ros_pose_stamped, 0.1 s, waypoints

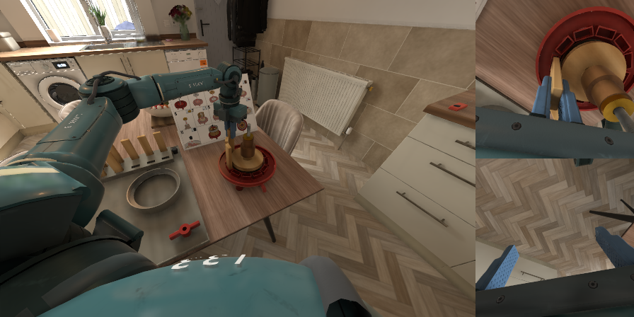R 327 -352 342, 0 0 -100, 0 100 0, 110. L 549 280 160, 0 0 -100, -14 -99 0, 11. Base. Head 26 43. Camera 104 36 506, 66 32 -68, 43 -90 0
right_pose: {position: {x: 0.3270, y: -0.3524, z: 0.3422}, orientation: {x: 0.000, y: -1.000, z: 0.000, w: 0.000}}
right_gripper: {position: 0.1100}
left_pose: {position: {x: 0.5495, y: 0.2802, z: 0.1598}, orientation: {x: -0.997, y: 0.073, z: 0.002, w: 0.000}}
left_gripper: {position: 0.0111}
base: {forward: 0.0000, left: 0.0000, turn_left: 0.000}
head: {pan: 0.449, tilt: 0.751}

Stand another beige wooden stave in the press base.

right_pose: {position: {x: 0.3271, y: -0.3524, z: 0.3433}, orientation: {x: 0.000, y: -1.000, z: 0.000, w: 0.000}}
left_pose: {position: {x: 0.5499, y: 0.2796, z: 0.1492}, orientation: {x: -0.997, y: 0.077, z: 0.002, w: 0.000}}
left_gripper: {position: 0.0001}
base: {forward: 0.0001, left: 0.0001, turn_left: 0.000}
head: {pan: 0.447, tilt: 0.750}
